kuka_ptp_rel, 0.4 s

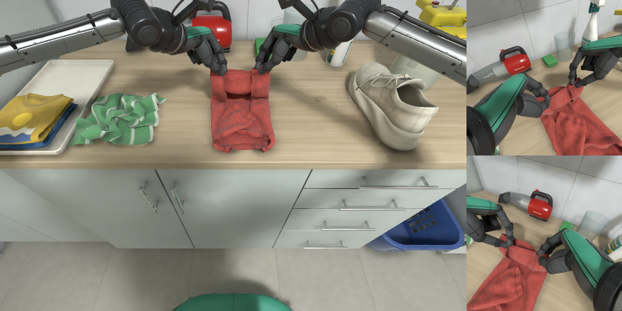R joints 81 44 -72 95 66 -49 54, 615 -69 996, 4 46 -89, 99 11 10, 0, tips 16 42 123, 24 55 125, 6 55 124, -10 43 56, -22 42 51. L joints 92 42 -86 96 65 -45 65, 604 30 997, 4 -46 -89, -99 11 -10, 0, tips 16 -45 122, 23 -53 124, 6 -55 124, -11 -43 56, -22 -42 51. Torso joints 248. Base. Head 0 46. Camera 130 0 1293, 61 0 -80, 0 -100 0

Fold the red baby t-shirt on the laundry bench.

R: PTP_REL {A1 0.03, A2 0.38, A3 0.06, A4 0.75, A5 -0.26, A6 -0.12, A7 0.45}
L: PTP_REL {A1 0.10, A2 0.34, A3 0.05, A4 0.73, A5 -0.34, A6 -0.18, A7 0.47}
L: GRIP(0.2)
SET_base({forward -0.1, left 0.0, turn_left 0.00})
